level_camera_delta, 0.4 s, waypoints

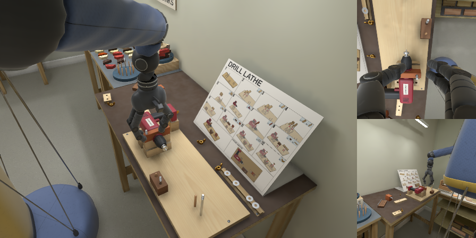R -91 573 648, 0 100 -1, -89 -1 -46, 50, tips 0 -37 176, 15 36 178, -15 36 178. Base. Camera 749, 0 63 78, 100 0 0

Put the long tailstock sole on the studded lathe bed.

R465499648500505500499t500500500i500500500m500500500
